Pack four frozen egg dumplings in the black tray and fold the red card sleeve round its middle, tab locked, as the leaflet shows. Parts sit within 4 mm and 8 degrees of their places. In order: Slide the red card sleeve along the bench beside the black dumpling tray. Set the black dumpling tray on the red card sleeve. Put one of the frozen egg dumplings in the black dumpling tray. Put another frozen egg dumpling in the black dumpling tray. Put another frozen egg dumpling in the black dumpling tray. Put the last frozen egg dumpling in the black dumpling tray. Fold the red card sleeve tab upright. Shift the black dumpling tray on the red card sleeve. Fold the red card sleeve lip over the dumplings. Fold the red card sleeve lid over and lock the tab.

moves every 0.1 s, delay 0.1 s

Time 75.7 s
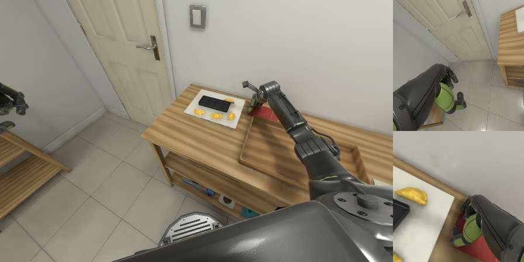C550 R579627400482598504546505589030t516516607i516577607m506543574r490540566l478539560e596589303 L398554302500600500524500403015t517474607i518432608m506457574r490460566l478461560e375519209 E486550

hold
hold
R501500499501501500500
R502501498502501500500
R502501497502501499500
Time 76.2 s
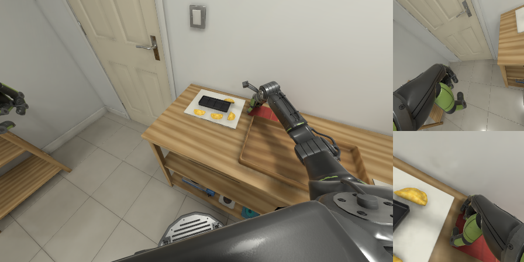C550 R579627400483598505546504589029t516516607i516577607m506543574r490540566l478539560e596589302 L398554302500600500524500403015t517474607i518432608m506457574r490460566l478461560e375519209 E486550

hold
R501501498
hold
R501501499t499500500i499501500
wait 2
Rt500506499i501489500
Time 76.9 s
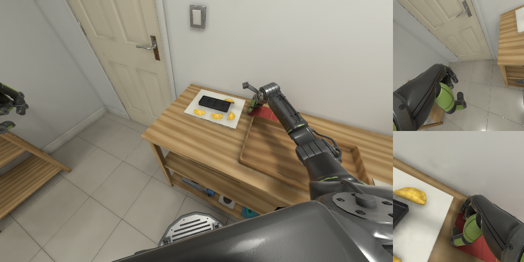C550 R580628400483598506547502588029t516517607i516578608m506543574r490540566l478539560e597590302 L398554302500600500524500403015t517474607i518432608m506457574r490460566l478461560e375519209 E486550

hold
R501501499i501493500
R501501499t500500501i500500501
Rt500501499i500498499m500500499l501500499
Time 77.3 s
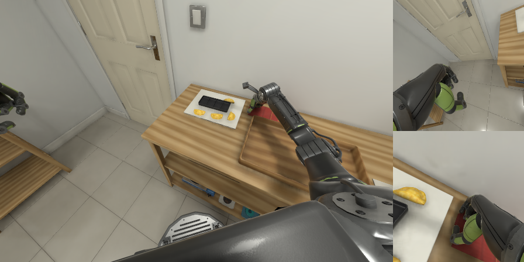C550 R580628400483598506547502588022t517520607i517570608m506543574r490540566l478539560e597590302 L398554302500600500524500403015t517474607i518432608m506457574r490460566l478461560e375519209 E486550

Rt500503499i501495498m500500497r500500497l501500497
hold
Rt500505499i501494499m500500497
Rm500500497r500500497l500500498
R500500499m500500497l500500498
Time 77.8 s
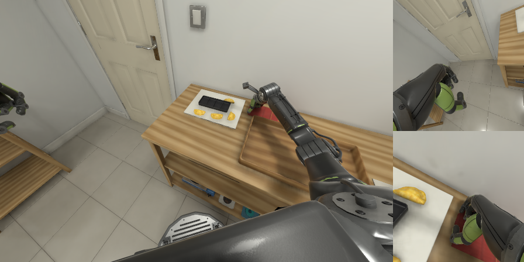C550 R580628400483598506547502588021t517521607i517570608m506543571r490540563l479539557e597590302 L398554302500600500524500403015t517474607i518432608m506457574r490460566l478461560e375519209 E486550

R500498499
R500495500m500500497r500500497l501501498
R501491500
R500489500m500500497r500500497l500501498
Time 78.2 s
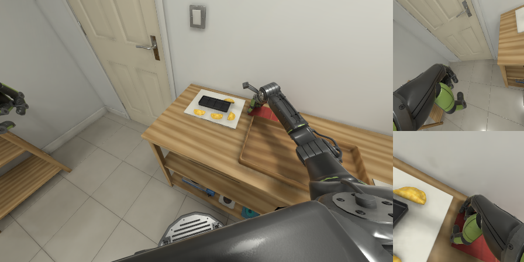C550 R580627400483598506547503588021t517521607i517570608m506544567r491540560l479540554e597589302 L398554302500600500524500403015t517474607i518432608m506457574r490460566l478461560e375519209 E486550

R497489500
R493491502m500500497r499501498l500500498
R488494504
R484496506
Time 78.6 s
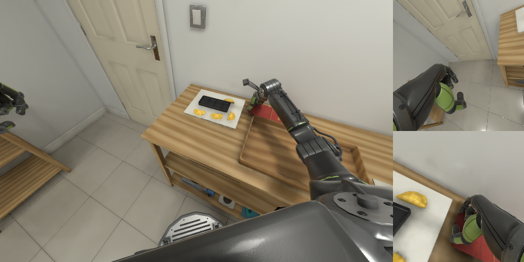C550 R578623401483598506547502588021t517521607i517571608m506544564r490541557l479541552e595588304 L398554302500600500524500403015t517474607i518432608m506457574r490460566l478461560e375519209 E486550

R480497508m500501499r500501499l500501499
R478498509
R478500508
R481501507i501493497r500502499
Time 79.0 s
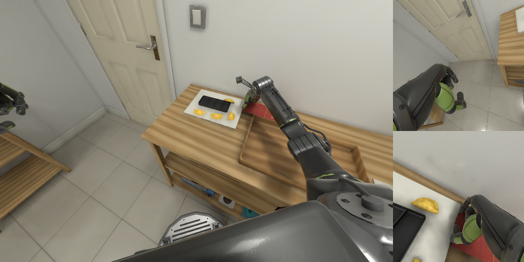C550 R569623404483598506547503588022t517521607i517571608m506544563r490542556l478541551e588588308 L398554302500600500524500403015t517474607i518432608m506457574r490460566l478461560e375519209 E486550

R484501506
R490502504
R494502502
R498502500
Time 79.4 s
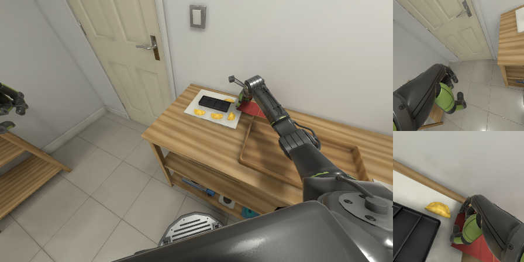C550 R563624407484598506547503588022t517521607i517570608m506545563r490543555l478542551e584589310 L398554302500600500524500403015t517474607i518432608m506457574r490460566l478461560e375520209 E486550

hold
R500500499
hold
hold
Rt499503499i501495498
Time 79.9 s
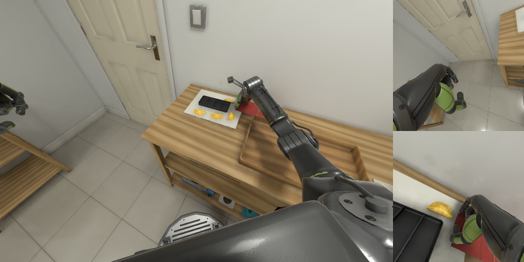C550 R563625407484598506547502588022t517521607i517570608m506545563r490543555l478542551e584589310 L398554302500600500524500403015t517474607i518432608m506457574r490460566l478461560e375520209 E486550

Rt499501499i500498499
Rt500499500i500501500
Rt500497500i500503500
Rt499495500i499505500
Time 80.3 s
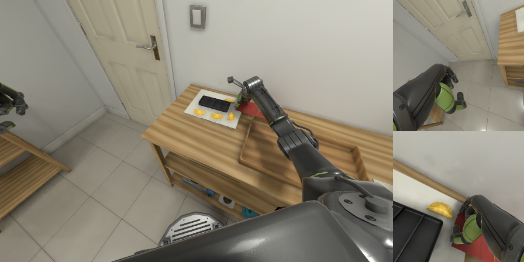C550 R563625407483598506547502588023t517520607i517571608m506545563r490543555l478542551e584589310 L398554302500600500524500403015t517474607i518432608m506457574r490460566l478461560e375520209 E486550

Rt499494501i499508500m500499505r500499502l501498502
Rt499496501m500499506r500498506l500498505
Rm500501507r500498505l500499504
Rm500500506r500499507l500499503
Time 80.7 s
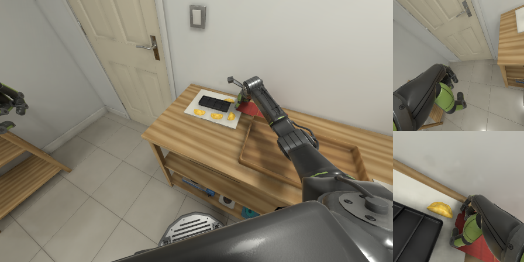C550 R563625407483598506547502588032t516514608i516579608m506544568r490541560l478540555e584589310 L398554302500600500524500403015t517474607i518432608m506457574r490460566l478461560e375520209 E486550

R501495499t500501500m500500505r500499505l500500502
R501489499m500499504r500499504
R500482499l500500502
R500479499r500500501
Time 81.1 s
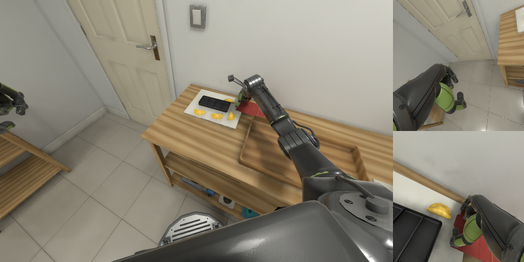C550 R563621407483598506547502588031t516515608i516579608m506543574r490540565l478539557e584588311 L398554302500600500524500403015t517474607i518432608m506457574r490460566l478461560e375520209 E486550

R500485499l501500502
hold
hold
Rl500500501
R501499499
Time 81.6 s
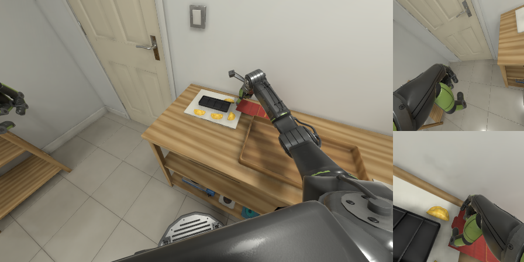C550 R563617407483598506547502588031t516515608i516579608m506543574r490540566l479539559e584586311 L398554302500600500524500403015t517474607i518432608m506457574r490460566l478461560e375520209 E486550

R505497495499499499500
R510495490499499498500
R517492483499500497500
R523489477499500495500
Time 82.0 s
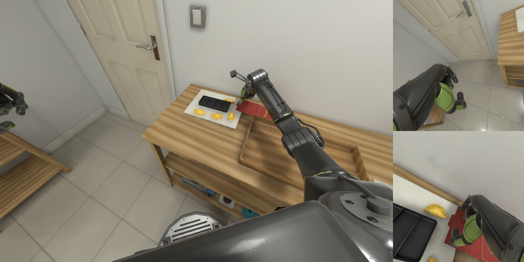C550 R567615403486599505546502589031t516515608i516579608m506543574r490540566l479539559e589587309 L398554302500600500524500403015t517474607i518432608m506457574r490460566l478461560e375520209 E486550

R526488474498500494500
R526488474498500495500e527494485
R521490479498500496500
R514493485
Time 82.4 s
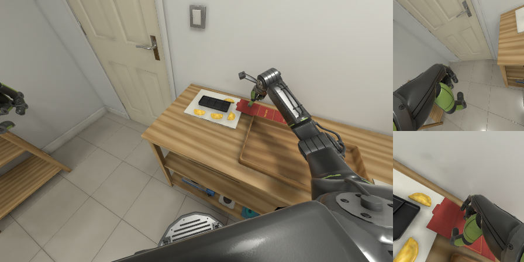C550 R577611393494600503547500588031t516515608i516579608m506543574r490540566l479539559e599585303 L398554302500600500524500403015t517474607i518432608m506457574r490460566l478461560e375519209 E486550

R507496492499500499500
hold
hold
hold
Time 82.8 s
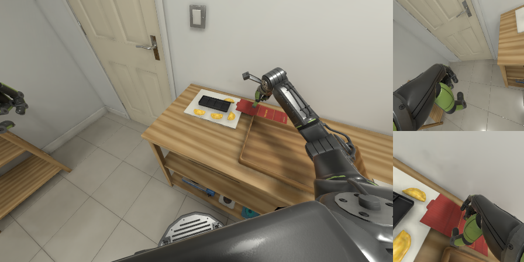C550 R579610391495600502547501588031t516515608i516579608m506543574r490540566l479539559e601584302 L398554302500600500524500403015t517474607i518432608m506457574r490460566l478461560e375519209 E486550

hold
Rt500497503i499505502m500501503r500500501
Rt501484510i500521505m499510521r499500511l500499504
Rt501469510i503538503m498542539r497519539l500504526
Rt500458500i504540498m498573533r496561547l495534545
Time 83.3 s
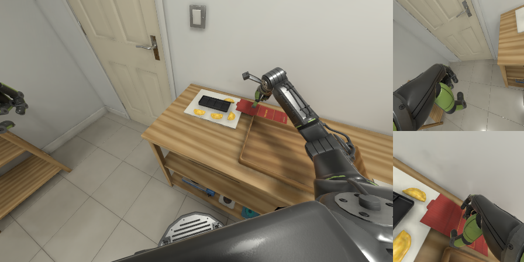C550 R579610391495600502547501588048t516507615i515592613m505547587r490540572l479539562e601584302 L398554302500600500524500403015t517474607i518432608m506457574r490460566l478461560e375519209 E486550

Rt498464490i505527495m499572514r496586527l489575529
Ri503515494r500573500l489577503
Ri502506497m500522493l497554479
Rt500497496r501512493l501520484
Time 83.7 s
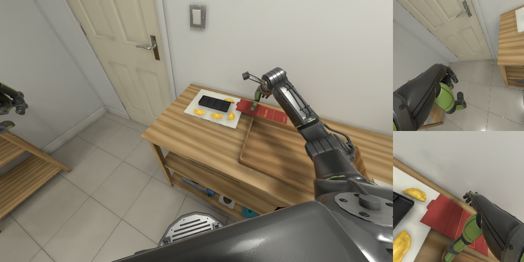C550 R579610391495600502547501588096t515465608i521629607m504625611r487627607l468617592e601584302 L398554302500600500524500403015t517474607i518432608m506457574r490460566l478461560e375519209 E486550

Rt500502502i500496504m500498504r500497503l504500500
R501499500t500509507m500495504r500496504l503496504
R501499501i500495504m500494504r500496504l502495505
R502501504t500504504i500494505m500495504r500496504
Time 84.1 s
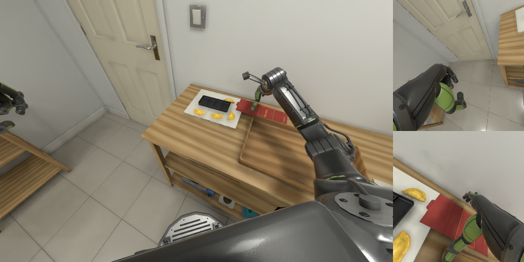C550 R579610392495600502547501588096t515471613i521625611m504624613r487626609l472617593e601584302 L398554302500600500524500403015t517474607i518432608m506457574r490460566l478461560e375519209 E486550

R504504507t500501501i500495504m500496503r500495504
R505508509
R505512509t500502500
R504514507t500500499i500497502m500499501
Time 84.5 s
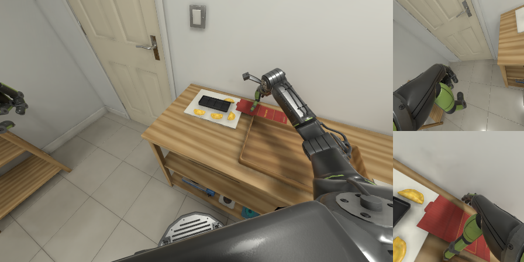C550 R581614396495600502546501589096t515473614i521620615m504620616r487621613l472615594e599585303 L398554302500600500524500403015t517474607i518432608m506457574r490460566l478461560e375519209 E486550

R502513504t500500499i500499500m500500501
R501509502t500499500m500501500
R501504500m500500499
R500501499
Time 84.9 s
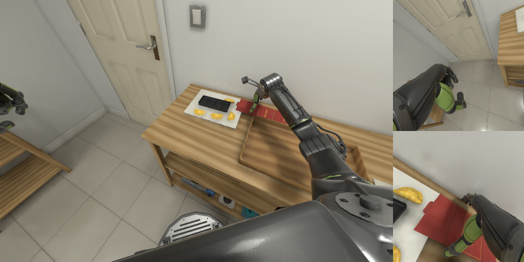C550 R582618397495600502547501589096t515474615i521619615m504621617r487621613l472615594e598586303 L398554302500600500524500403015t517474607i518432608m506457574r490460566l478461560e375519209 E486550

hold
R500499499
hold
Rt500502502i500498502m500498502r500498501l499500500
R499500499501500499500t500504502i501500500m500500501
R498502500t500502501i500499501m500499501
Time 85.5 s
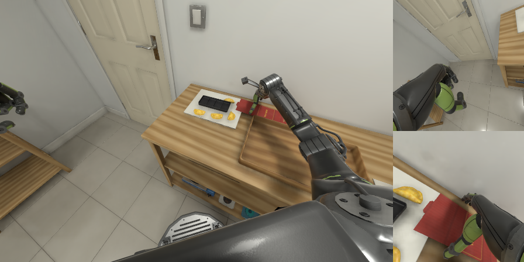C550 R582619397495600502547500588096t515475616i521618616m504619617r487619614l472614595e598586303 L398554302500600500524500403015t517474607i518432608m506457574r490460566l478461560e375519209 E486550

R498504500501500499500t500503501l500501499
R500504500t500499500i500499501m500499501
R500504499t500502501i500499500m500499501
R500504499t500499499
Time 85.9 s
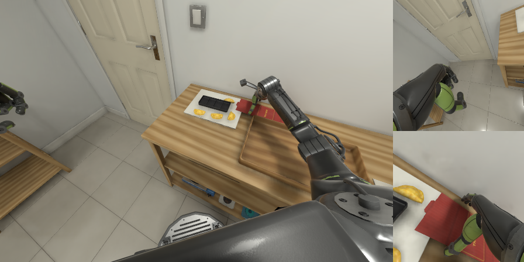C550 R581621397496600503547499588096t515476617i521618617m504619618r487619614l472613596e597587303 L398554302500600500524500403015t517474607i518432608m506457574r490460566l478461560e375519209 E486550

R500504499
R500504499
R500504499i500500501
R500504499
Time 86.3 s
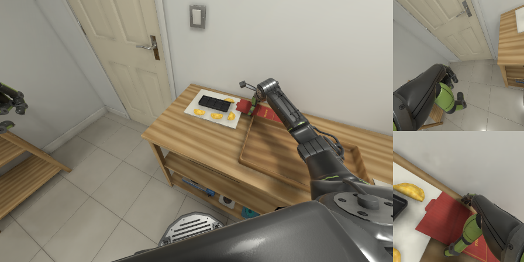C550 R581623397496600503547499588096t515476616i521618616m504618618r487619614l472614596e597588302 L398554302500600500524500403015t517474607i518432608m506457574r490460566l478461560e375519209 E486550

R501504499
R501503499
R500503499
R500504499
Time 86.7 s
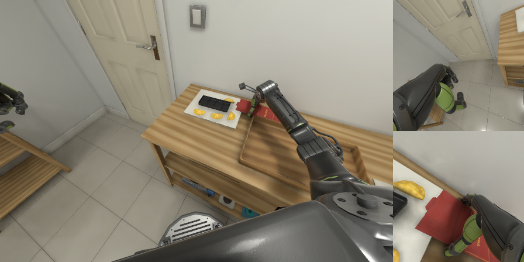C550 R581625397496600503547499588096t515476616i521617617m504618618r487619614l472614595e597589302 L398554302500600500524500403015t517474607i518432608m506457574r490460566l478461560e375519209 E486550

R500499499
hold
hold
hold
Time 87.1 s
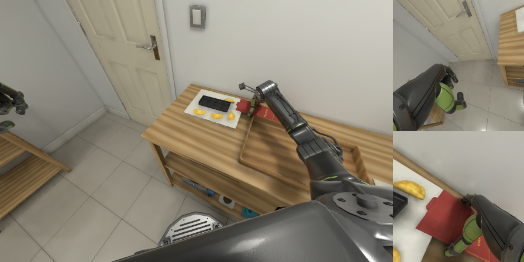C550 R581625397496600503547499588096t515476616i521617617m504618618r487619614l472614595e597589302 L398554302500600500524500403015t517474607i518432608m506457574r490460566l478461560e375519209 E486550

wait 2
R501498499t500502502i500497502m500497502r500496503l500498501
R501498499501500501500t500503502i500499500m500499500r500493505l500496503
R500497499t500506503i500497502m500498501l500496503
Rt500509504i500495502m500497501r500496503l499498501
Rt500510503r500498501
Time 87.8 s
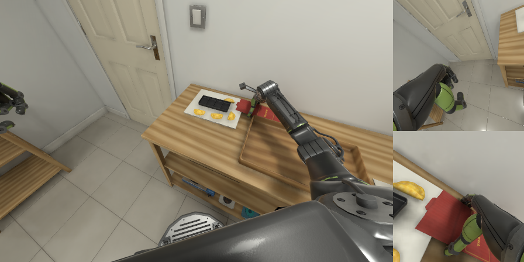C550 R581624397496600504547498588096t515478617i521616618m504617619r488613618l473608600e597589302 L398554302500600500524500403015t517474607i518432608m506457574r490460566l478461560e375519209 E486550

Rt500508503i500495502m500497501r500498501
Rt500508503m500498501r500497501l499502499
Ri500495502m500498501l499502499
Rt500508502m500497501r500497501l499501499
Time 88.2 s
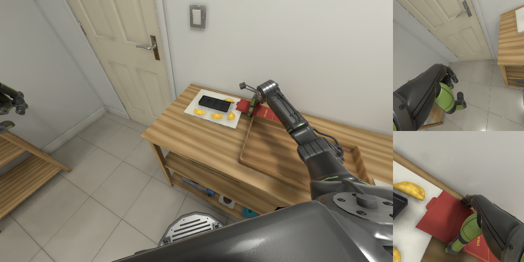C550 R581624397495600504547499588096t515482619i521613620m504614620r487613619l472606601e597589302 L398554302500600500524500403015t517474607i518432608m506457574r490460566l478461560e375519209 E486550

Rt500509503i500494503l500499501
R501499500m500497501
R501497500t499508502i500493503
R500495499i500494502
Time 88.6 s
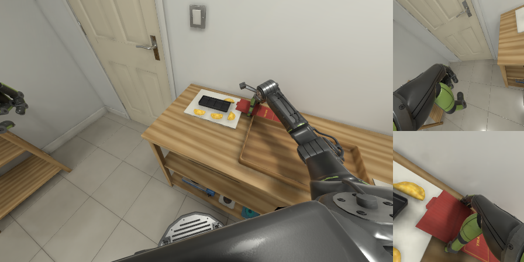C550 R581624397495600504547499588096t516482620i521613620m504613621r487612619l472606601e597588302 L398554302500600500524500403015t517474607i518432608m506457574r490460566l478461560e375519209 E486550

R500492499
R500489499
R500488499
R501489499t498506502i500493503m500496501r501495501
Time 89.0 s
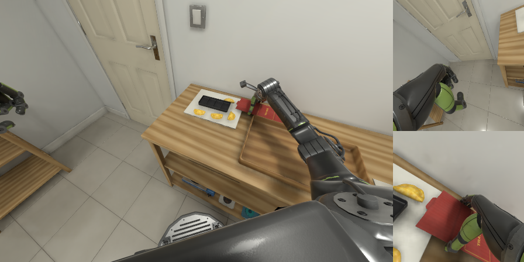C550 R581621397496600504547498588096t516484620i521613620m504614621r487613619l472606601e598587302 L398554302500600500524500403015t517474607i518432608m506457574r490460566l478461560e375519209 E486550

R501490499t500506502r500498501
R500492499i500498501m500498501l500499501
R500495499t501497500i500500501m500498502r500498502
R500497499t500496500m500498502
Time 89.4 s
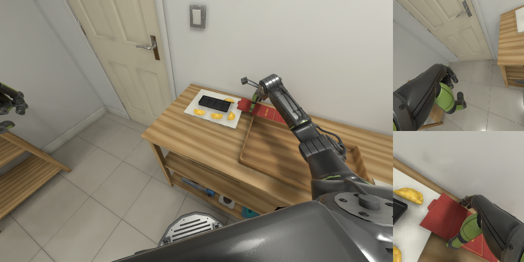C550 R581618397496600504547498588096t515492623i521606623m504610622r487610620l472605602e598586303 L398554302500600500524500403015t517474607i518432608m506457574r490460566l478461560e375519209 E486550

Ri500499501m500498502
Rt500499500i501500500m500501500
Rt500499500i500499501m500499501
R500496499t500501500m500501500 L500496499
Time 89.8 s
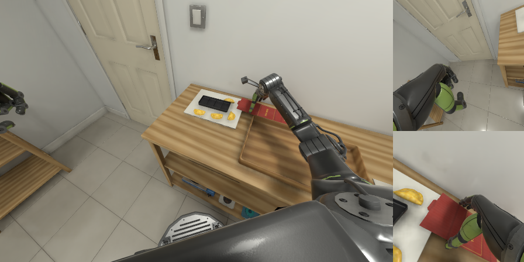C550 R581617397496600504547498588096t515488623i521607624m504609624r488607622l472604603e598586303 L398554302500600500524500403015t517474607i518432608m506457574r490460566l478461560e375519209 E486550

R500489499t500500501m500498501e500491500 L500489499e500491500
R501481499e500482500 L500481498e500482500
R501474499e500477500 L500475499e500476500
R500473499e500477501 L500474499e501475500
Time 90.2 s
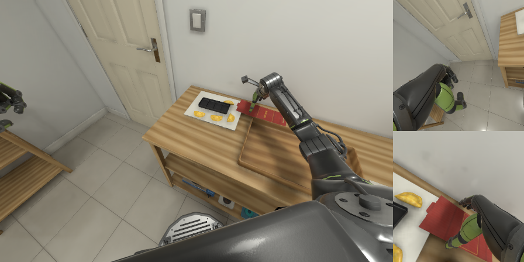C550 R581616397496600504547498588096t515488623i521606624m504607625r488607622l472604603e598586303 L398553302500600500524500403015t517474607i518432608m506457574r490460566l478461560e375519209 E486550

R500475499e500478501 L500475499e501477500
R500478499e500479500 L501478499e500480500
R500479499e500479500 L501479499e500480501
R500480499e500480500 L500480498e500480500
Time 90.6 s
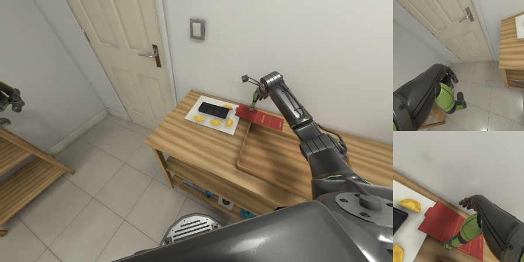C550 R581615397496600504547498589096t515488623i521606624m504607625r488607622l472604603e598586303 L398552302500600500524500403015t517474607i518432608m506457574r490460566l478461560e375518209 E486550

R500483499e499482499 L500483498e499482500
R500490499e499486499 L501490499e498488500
L500497499
hold
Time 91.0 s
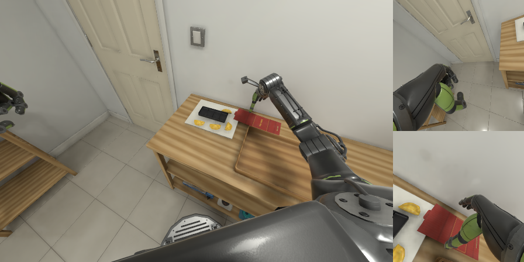C550 R581618397496600504547498588096t515488623i521606624m504607625r488607622l472604603e598586303 L398554302500600500524500403015t517474607i518432608m506457574r490460566l478461560e375520209 E486550

R501498499
hold
hold
hold
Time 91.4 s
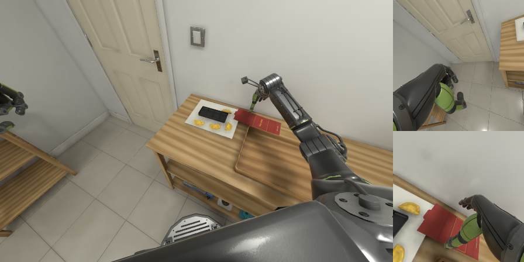C550 R581617397496600504547498588096t515488623i521606624m504607625r488607622l472604603e598586303 L398554302500600500524500403015t517474607i518432608m506457574r490460566l478461560e375520209 E486550

hold
Rm500495501r500499500
Ri498500500m500472497r500481501l500495503
Ri496500500m501446477r500451490l503469506
Ri495500499m502446459r502437461l507441489
Ri496500500m502467454r502455449l507442460
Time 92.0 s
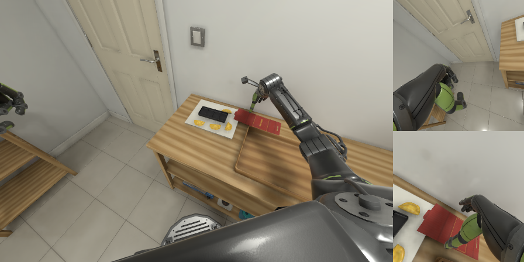C550 R581617397496600504547498588082t515488623i518606624m505564613r487572619l474584609e598586303 L398554302500600500524500403015t517474607i518432608m506457574r490460566l478461560e375520209 E486550

Rm501489470r502481460l502468454
Rl501493470
Rl501502488
Rr500500495
